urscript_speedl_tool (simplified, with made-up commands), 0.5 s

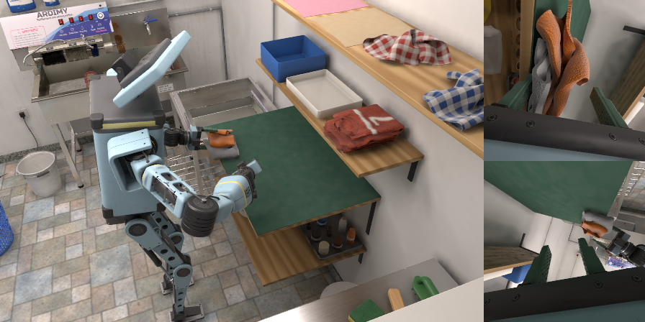R -26 1041 1234, 8 40 91, -85 50 -15, 45. L -201 1152 1578, 92 28 29, 27 -96 9, 88. Base. Camera 2092, -3 64 77, 100 5 0

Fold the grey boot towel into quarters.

right: speedl(in_tool([0.000, 0.000, 0.000, 0.00, 0.00, 0.00]), a=5)
right: rq_move(152)
left: speedl(in_tool([0.000, 0.008, -0.023, -0.07, 0.00, 0.00]), a=5)
left: rq_move(24)
set_base([0.000, 0.000, 0.000])
